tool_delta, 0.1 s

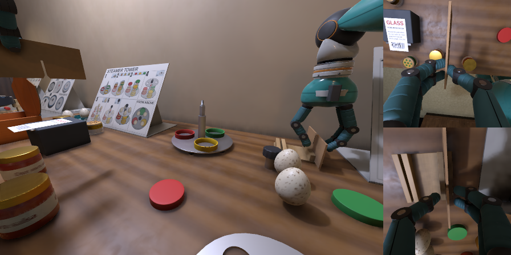R 306 132 307, 5 100 -4, 87 -6 -49, 22, tips 0 -20 145, 12 19 147, -12 19 147. L -274 -65 234, -2 99 12, 87 7 -49, 0, tips 0 6 145, 12 -8 146, -12 -8 146. Base. Head 29 17. Camera 182, 0 30 96, 100 0 0

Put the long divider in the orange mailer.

R500500500500500500498t500503500i500498500m500498500 L500500500500500500501t500477487i500519490m500519490 B500500500
